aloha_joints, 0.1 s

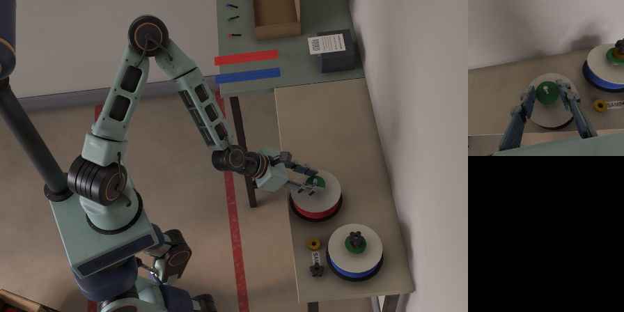R joints -37 48 -56 138 -30 -45 -125, 541 -125 924, 72 -18 -67, -24 -97 0, 49. Torso joints 374. Camera 122 -928 2346, 15 56 -81, 90 -41 -12
[-0.643, 0.832, -0.983, 2.403, -0.527, -0.794, -2.181, 0.35, 0.374]

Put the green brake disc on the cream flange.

[-0.636, 0.849, -0.975, 2.402, -0.515, -0.807, -2.183, 0.29, 0.374]
